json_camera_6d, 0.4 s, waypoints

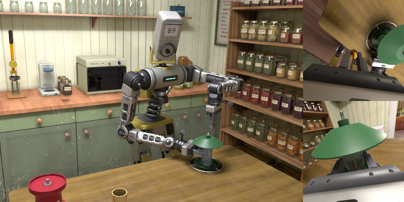R 284 256 1543, 87 14 -47, -49 21 -85, 53. L 331 134 1667, -2 97 26, -56 20 -81, 22. Base. Camera 717, 2 -97 -26
{"right": {"position": [0.284, 0.256, 1.543], "rotation": [0.019, -0.967, -0.254, -0.487, 0.213, -0.847], "gripper": 0.053}, "left": {"position": [0.331, 0.134, 1.667], "rotation": [0.830, 0.163, -0.534, -0.558, 0.201, -0.805], "gripper": 0.022}, "base": [0.000, 0.000, 0.000]}

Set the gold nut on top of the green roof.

{"right": {"position": [0.283, 0.255, 1.542], "rotation": [0.020, -0.967, -0.254, -0.486, 0.213, -0.848], "gripper": 0.047}, "left": {"position": [0.312, 0.093, 1.589], "rotation": [0.960, 0.095, -0.264, -0.280, 0.241, -0.929], "gripper": 0.012}, "base": [0.000, 0.000, 0.000]}
